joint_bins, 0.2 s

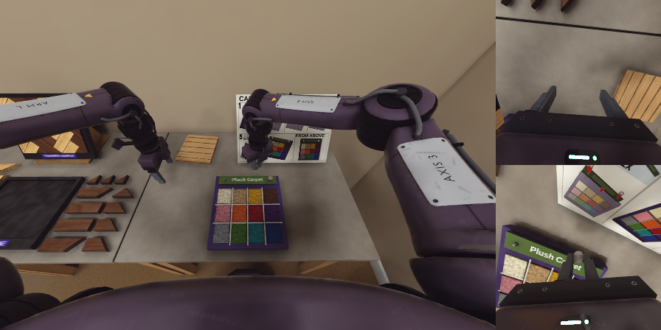R joints 97 9 -112 70 -72 13 -58, 553 -40 899, 0 0 -100, 50 -87 0, 19. L joints 111 52 -121 95 -74 11 42, 502 305 940, 0 0 -100, 100 0 0, 84. Torso joints 735. Base. Head -1 52. Camera 132 1 1439, 62 -1 -79, -1 -100 0

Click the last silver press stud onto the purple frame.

130 113 132 131 125 129 146 20 127 128 128 128 129 128 128 195 129 128 128 128 128 128
